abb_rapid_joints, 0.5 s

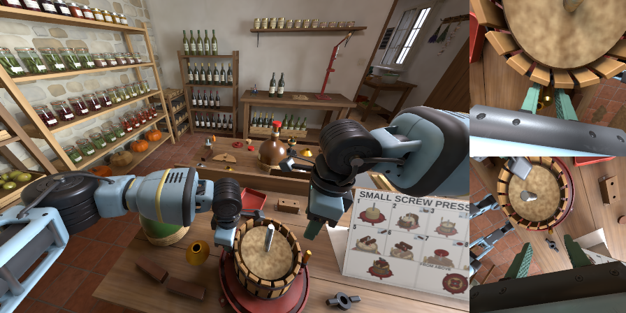R joints 128 46 -98 124 -77 87 10, 386 -178 299, 1 0 -100, 92 -40 1, 56. L joints 102 17 -97 101 81 -82 -16, 423 19 137, 1 0 -100, -98 20 -1, 26. Torso joints 460. Base. Camera 168 0 635, 83 0 -56, 0 -100 0
T_ROB_R: MoveAbsJ [128.1,45.9,-97.9,123.8,-76.9,87.4,10.3], vmax, fine, tool0;
T_ROB_R: g_MoveTo 56.2;
T_ROB_L: MoveAbsJ [102.3,16.8,-97.4,101.5,80.5,-82.0,-15.6], vmax, fine, tool0;
T_ROB_L: g_MoveTo 26.2;
Set_torso [460.2];
Set_base [0.0,0.0,0.0];

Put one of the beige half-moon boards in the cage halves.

T_ROB_L: MoveAbsJ [106.4,20.0,-93.5,103.6,85.2,-86.0,-18.7], vmax, fine, tool0;
T_ROB_L: g_MoveTo 56.2;
Set_base [0.0,-0.2,0.0];
